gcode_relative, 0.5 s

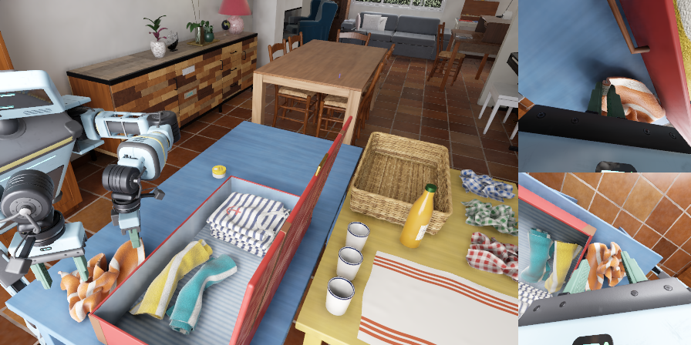R 580 -196 191, 1 1 -100, -73 -68 -2, 57. L 523 32 66, 4 -3 -100, 71 -70 5, 10. Base. Camera 1101 -429 740, -34 77 -54, 90 43 4

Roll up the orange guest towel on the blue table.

T1 G91 G1 X-7.5 Y15.8 Z-5.4 A0.3 B-0.6 C20.0 S57.3
T2 G91 G1 X-9.1 Y21.6 Z19.5 A0.0 B-0.2 C-3.9 S5.7
